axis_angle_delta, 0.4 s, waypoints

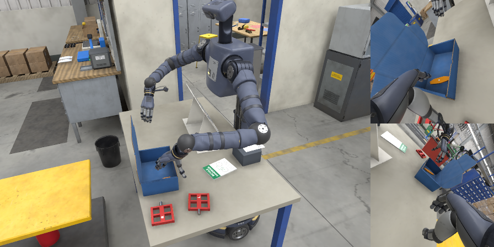R 493 -106 954, 18 5 -98, 21 97 9, 52, tips 15 13 124, 21 80 126, 4 80 125, -12 81 121, -28 83 109. L 474 405 946, 0 5 -100, -59 81 4, 96, tips 15 20 119, 21 -110 123, 4 -114 121, -13 -114 118, -27 -108 100. Base. Camera 634 1272 1720, -22 -83 -51, -96 28 -5

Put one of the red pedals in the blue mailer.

right position: 0.0 0.0 0.0; rotation: -0.88 -0.47 -0.05 0.1; gripper: 5.2; thumb: 0.0 0.0 0.0; index: 0.0 0.1 0.0; middle: 0.0 0.0 0.0; ring: -0.1 0.0 0.1; little: 0.0 0.0 0.0
left position: -6.6 8.7 -4.3; rotation: -0.09 -0.07 0.99 28.0; thumb: 0.0 0.1 -0.1; index: 0.0 -0.4 -0.3; middle: 0.0 -0.1 -0.1; ring: 0.0 -0.1 -0.1; little: -0.1 -0.5 -0.3
base: 0.0 0.0 0.0
